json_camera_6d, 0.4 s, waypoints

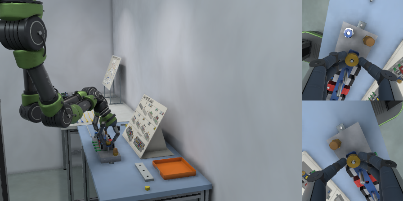R -223 215 1705, -1 98 20, -100 -3 9, 25, tips 0 -21 144, 12 21 147, -12 21 146. L -288 171 1911, 0 98 20, 84 -11 53, 23, tips 0 20 145, 12 -21 147, -12 -19 147. Base. Camera 1453, 0 -98 -21
{"right": {"position": [-0.223, 0.215, 1.705], "rotation": [-0.097, 0.198, -0.975, -0.995, -0.028, 0.093], "gripper": 0.025, "thumb": [0.000, -0.021, 0.144], "index": [0.012, 0.021, 0.147], "middle": [-0.012, 0.021, 0.146]}, "left": {"position": [-0.288, 0.171, 1.911], "rotation": [-0.545, -0.171, 0.821, 0.838, -0.108, 0.534], "gripper": 0.023, "thumb": [0.000, 0.020, 0.145], "index": [0.012, -0.021, 0.147], "middle": [-0.012, -0.019, 0.147]}, "base": [0.000, 0.000, 0.000]}

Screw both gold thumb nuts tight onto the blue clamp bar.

{"right": {"position": [-0.224, 0.215, 1.706], "rotation": [0.719, 0.139, -0.681, -0.695, 0.146, -0.705], "gripper": 0.029, "thumb": [0.000, -0.023, 0.145], "index": [0.012, 0.024, 0.146], "middle": [-0.012, 0.023, 0.146]}, "left": {"position": [-0.287, 0.172, 1.910], "rotation": [0.240, -0.195, 0.951, 0.971, 0.052, -0.234], "gripper": 0.005, "thumb": [0.000, 0.006, 0.139], "index": [0.012, -0.007, 0.142], "middle": [-0.012, -0.009, 0.143]}, "base": [0.000, 0.000, 0.000]}
